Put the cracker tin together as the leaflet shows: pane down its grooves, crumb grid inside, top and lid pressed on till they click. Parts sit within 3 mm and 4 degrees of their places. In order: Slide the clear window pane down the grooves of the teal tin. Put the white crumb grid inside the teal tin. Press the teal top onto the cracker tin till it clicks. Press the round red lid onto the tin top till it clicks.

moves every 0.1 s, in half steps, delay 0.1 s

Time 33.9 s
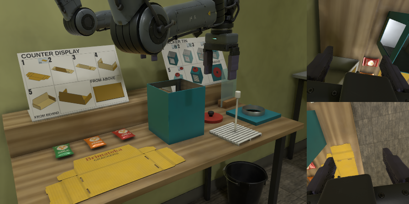C518 R550546454500600500552500414094e492504385 L491548565500600500551500414094e433501496

hold
B501497502
B502488507
B504477514
B507466520
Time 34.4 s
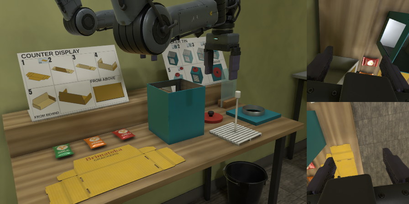C518 R552546453500600500554500416094e495504383 L491548562500600500553500415094e434501492

B510456525
B512448530
B513442534
B513439537
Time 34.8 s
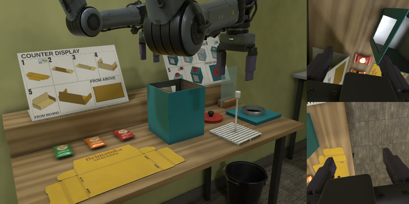C518 R562546448500600500560500420094e508504376 L493548553500600500560500420094e440501481

B514438537
B514439536
B513441535
B512446532
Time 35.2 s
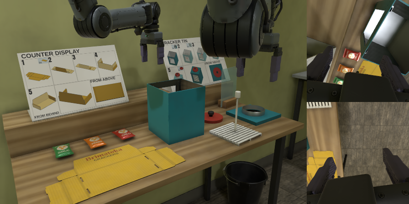C518 R578546442500600500570500428094e537504362 L497548537500600500569500428094e455501457

B510453528
B508462523
B506472517
B503483510
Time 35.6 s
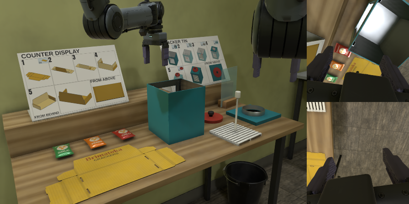C518 R588546439500600500575500433094e553504357 L500548528500600500574500433094e464501446

B501494504
B501498504
B502496509
B504491516
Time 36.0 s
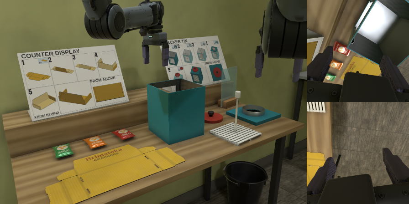C518 R588546441500600500576500435094e555504357 L499548528500600500576500435094e464501444

B506486522
B507482528
B509479533
B511477539
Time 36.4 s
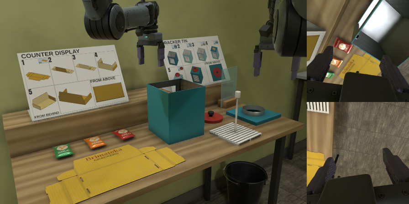C518 R589546446500600500581500441094e563504360 L492548525500600500581500441094e465501439

B512473545
B513470550
B515468555
B517465559
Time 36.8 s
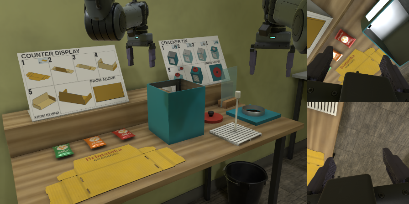C518 R589546456500600500589500454094e576504368 L481548520500600500589500454094e467501431

B518463563
B519460567
B520458571
B521457574
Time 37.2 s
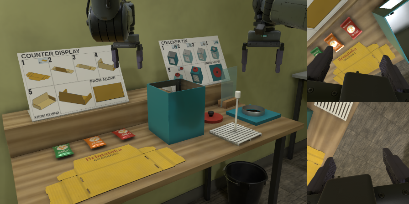C518 R586546470500600500596500474094e591504381 L468548511500600500596500474094e472501421

B522455577
B523454579
B524453581
B524452582
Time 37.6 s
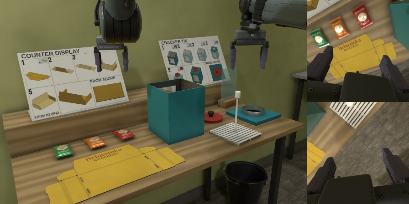C518 R580546484500600500600500495094e603504395 L456548498500600500600500494094e478501412

B524451583
B524452583
B524452583
B524452583
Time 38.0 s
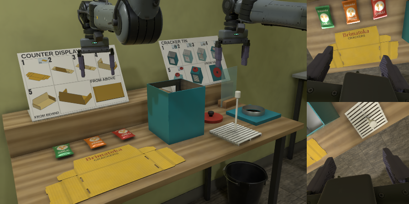C518 R568546500500600500597500524094e616504424 L444548478500600500597500523094e492501401

B524452581
B524453580
B523454578
B522456576
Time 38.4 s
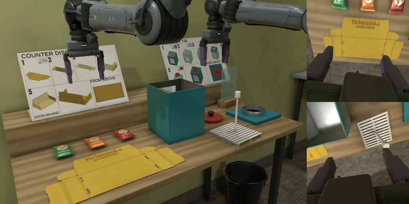C518 R556546509500600500590500544094e619504443 L440548461500600500590500544094e502501397

B521457573
B520459570
B518461567
B517464563
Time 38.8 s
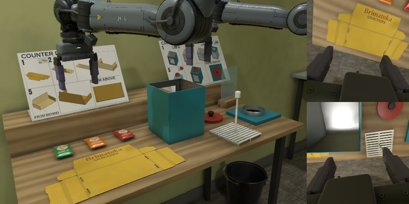C518 R540546516500600500576500565094e617504470 L440548441500600500576500565094e517501394

B516466558
B515468553
B513471548
B512475543
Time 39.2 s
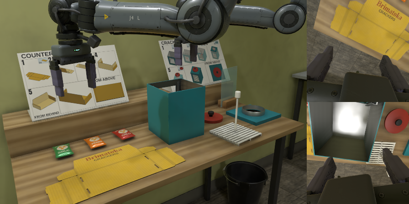C518 R529546519500600500564500577094e612504486 L443548427500600500564500577094e527501394

B510478538
B508481532
B507484526
B506487521
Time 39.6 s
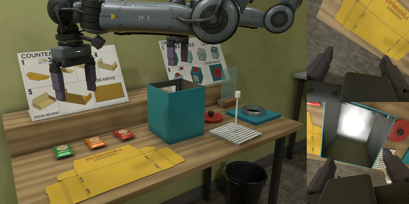C518 R521546519500600500556500583094e608504495 L445548419500600500556500583094e532501395

B504491515
B502495508
hold
hold
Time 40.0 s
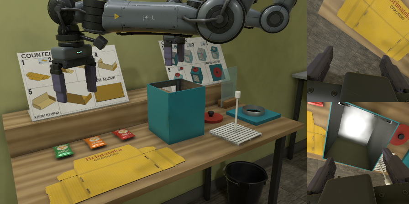C518 R519546519500600500553500585094e606504498 L446548417500600500553500584094e534501395

hold
R499500502
R492496509505496503500
R483490520512490507500
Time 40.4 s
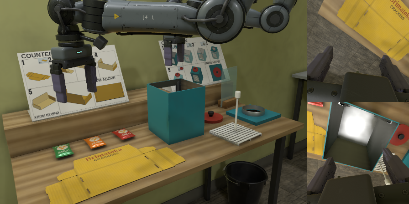C518 R519545520499600502552499585094e606504498 L446548417500600500554500584094e534501395

R474486531520486511500
R465482542525482513500
R457476546527476515500
R452472550532470517500
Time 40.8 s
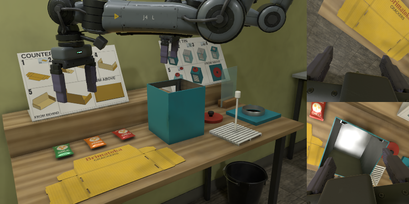C518 R511541528488598519540487591094e606503508 L446548417500600500554500584094e534501395

R451470552537464518500
R453472552538460516500
R459476550538456514500e509468587
R469484549536452510500e516460593
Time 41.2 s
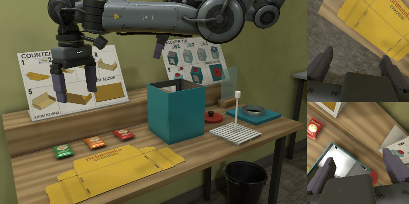C518 R501535539468586539515464592094e608497526 L446548417500600500554500584094e534501395

R483496549533450505500e520452594
R502510549529450498500e526446593
R525526557524450491500e533438590
R551540564520452484500e539432587
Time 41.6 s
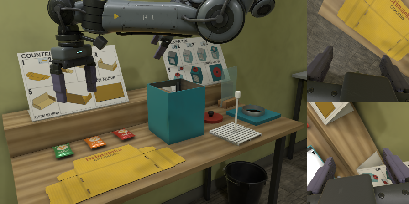C518 R501537551453577543480444580094e613485546 L446548417500600500554500584094e534501395

R579550574515458475500e546428582
R606554583509464468500e549428573
R631556590502472464500e555424565
R653552594497482461500e558426554
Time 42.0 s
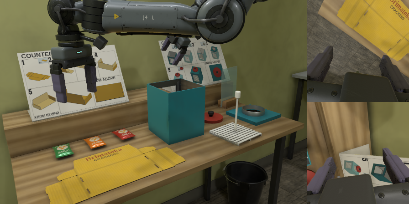C518 R523549569460584537447446566094e624468563 L446548417500600500554500584094e534501395

R672544592494490460500e561428544
R682534583490496459500e561432536
R684524572488502460500e560438526
R679514559487506464500e558446518
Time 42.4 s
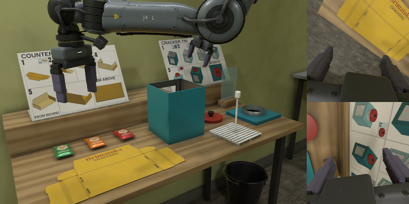C518 R563557587486594530431469566094e638453571 L446548417500600500554500584094e534501395

R670506545484510467500e556450512
R653498531485514471500e548460506
R629494520487514477500e540468502
R607496510488512481500e532476501
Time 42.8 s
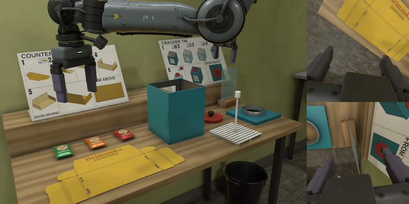C518 R597557595509598519434491574094e650444573 L446548417500600500554500584094e534501395

R580494503492510486500e521484500
R552496501495506491500e516488499
R525498501496502495500
hold
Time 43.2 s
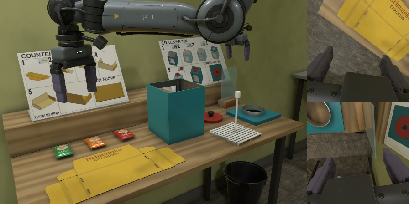C518 R610556595517598514437500578094e654441572 L446548417500600500554500584094e534501395

hold
R500500500
hold
R500502500500500500466
R498510501
R498520499
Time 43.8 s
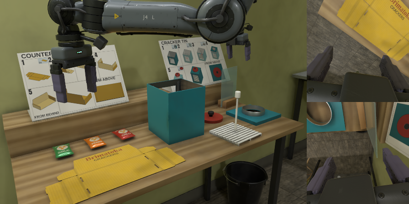C518 R610556595517598513437500578094e653442572 L446548417500600500554500584094e534501395

R498532499
R498536499
R498528499500498500500
R498516501
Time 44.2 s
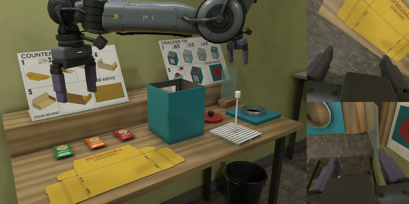C518 R610563595517598513437501578063e650445572 L446548417500600500554500584094e534501395

hold
R500502500
hold
hold
R495500506499500504468
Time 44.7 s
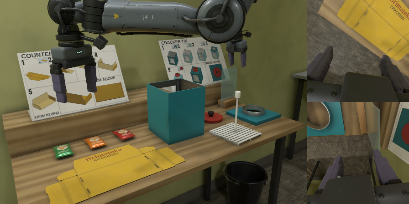C518 R610565595517598513436501577060e649446572 L446548417500600500554500584094e534501395

R486502510494500508500
R480502516489500514500
R471504523488500516500
R472506525486500517500
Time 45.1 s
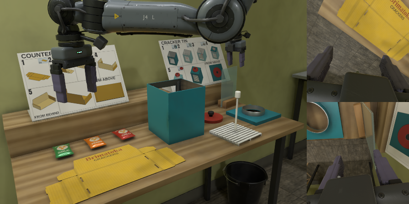C518 R606565598510599508436500577059e649446572 L446548417500600500554500584094e534501395

R473512523486500517500
R484526515493500511500
R493538506497500505500
R498538499
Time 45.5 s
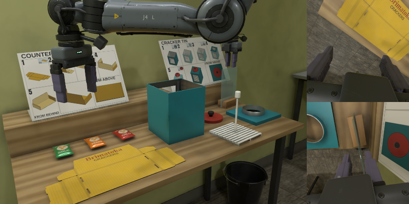C518 R601569602500600500436500577028e646450572 L446548417500600500554500584094e534501395

R500530500
R500516500
hold
hold
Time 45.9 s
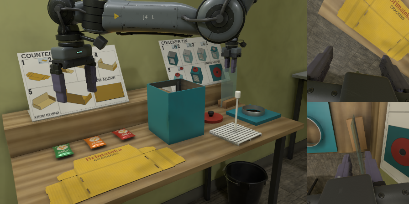C518 R601575602500600500437500577028e644452571 L446548417500600500554500584094e534501395

R501500502500500500472
hold
hold
hold
hold
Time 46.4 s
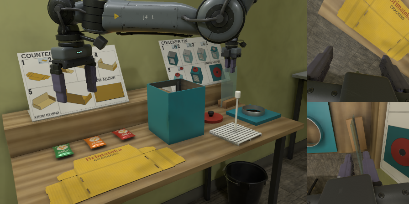C518 R601575602500600500436500577007e644452571 L446548417500600500554500584094e534501395

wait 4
R498500501
hold
hold
hold
R498486501
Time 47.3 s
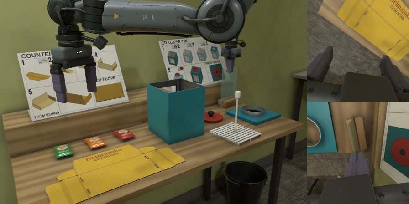C518 R601575602500600500436500577002e643452571 L446548417500600500554500584094e534501395

R498470501
R501452502
R498436501
R489426493501502502500
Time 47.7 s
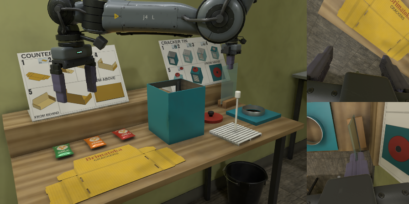C518 R601567602500600500436500577002e648447572 L446548417500600500554500584094e534501395

R477424480e525462505
R457432461500502500500e502468508
R438438448499504498500e487482506
R432442439499506498500e476492505
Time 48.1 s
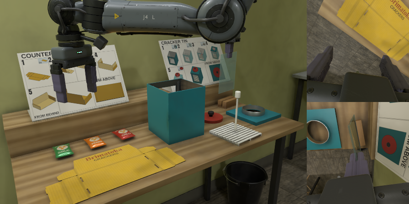C518 R594551596500600501438499578002e651440573 L446548417500600500554500584094e534501395

R432444439
R429444438498504501500
R430442440498506501500
R430442440
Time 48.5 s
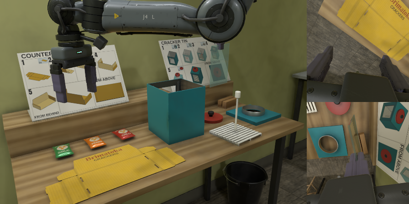C518 R579538582500600501441500581002e643439574 L446548417500600500554500584094e534501395

R430444440500504500500e443488505
R430444440500506500500e437472504
R429444438e432460502
R429446438498504501500e424450498
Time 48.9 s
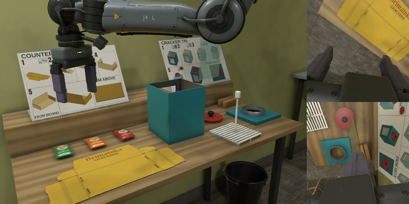C518 R563525569500600501444499583002e630433575 L446548417500600500554500584094e534501395

R426454435498506501500e416444492
R424462433500506500500e407444482 Le500500500
R421470432500504500500e404446472
R420480430500504500500e404452464
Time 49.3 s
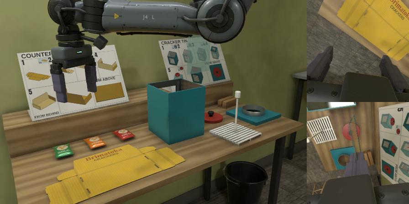C518 R546516554500600500448499585002e610421571 L446548417500600500554500584094e534501395

R420488430500504500500e403470456
R419496430500504500500e411494456
R419498430500504500500e417504452
R424498433498504501500e424506450
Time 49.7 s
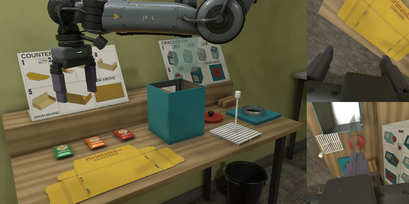C518 R528514539500600500450500587002e589418561 L446548417500600500554500584094e534501395

R434500440498504501500e431496445
R451500456e449486455
R469498474501502502500e471492473
R486498489e488498489
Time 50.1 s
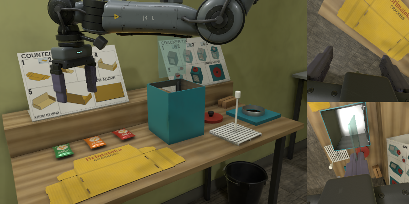C518 R515514527500600500452501588002e578416552 L446548417500600500554500584094e534501395

Re497500497
hold
hold
R492504509501500498500
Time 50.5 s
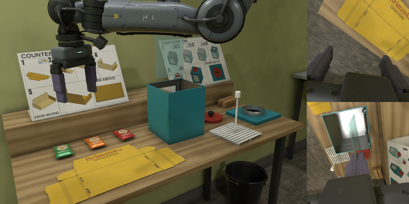C518 R514514526500600500453500588002e578416551 L446548417500600500554500584094e534501395

R484512517503500495500
R475520526505500494500
R469524534504500493500
R472526531505500494500
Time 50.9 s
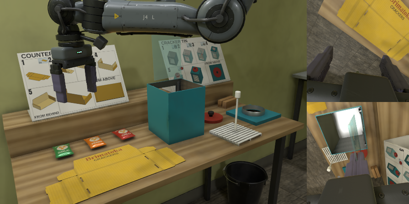C518 R509518532505600502453501588002e572419545 L446548417500600500554500584094e534501395

R480526523
R491526513502500499500
R495522506
R496516501
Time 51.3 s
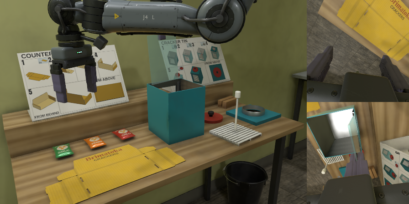C518 R507523535506600503453500588002e569422542 L446548417500600500554500584094e534501395

R496510499499500502500
R503504503498500507500
R512504507495500510500
R512506507496500507500
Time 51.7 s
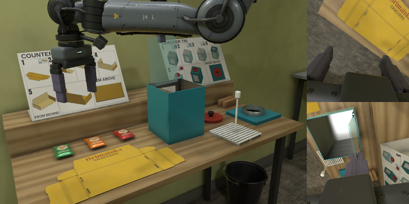C518 R508525536502600501453500588002e572424546 L446548417500600500554500584094e534501395

R507508504497500505500
R504508501
R502502501500500500500
R500500500
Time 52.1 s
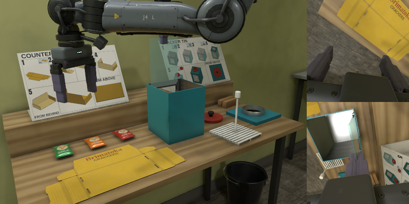C518 R509527536500600500453500588002e574425548 L446548417500600500554500584094e534501395

hold
hold
hold
R500510500
R500522500
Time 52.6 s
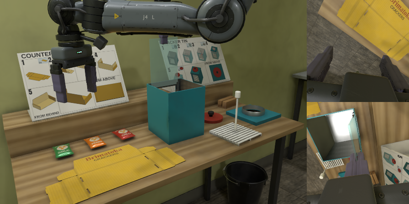C518 R509527536500600500453500588002e574425548 L446548417500600500554500584094e534501395

R500538500
R500552500e490526488
R500558500
R500558500
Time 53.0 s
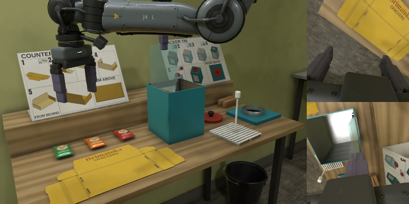C518 R509537536500600500453500588002e572432546 L446548417500600500554500584094e534501395

R500558500
R500558500
R501556502
R500558500
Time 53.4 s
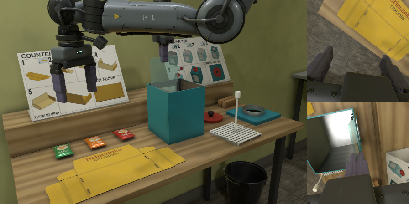C518 R509550536500600500453500588002e570441542 L446548417500600500554500584094e534501395

R500558500
R500556500
R500546500
R500536500
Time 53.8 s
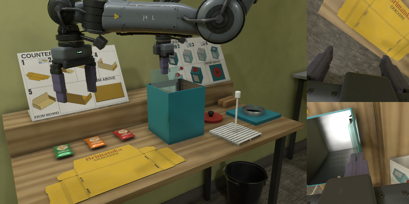C518 R509563537500600500453500588002e569450536 L446548417500600500554500584094e534501395

R498526501
R500520500500500500514
hold
hold
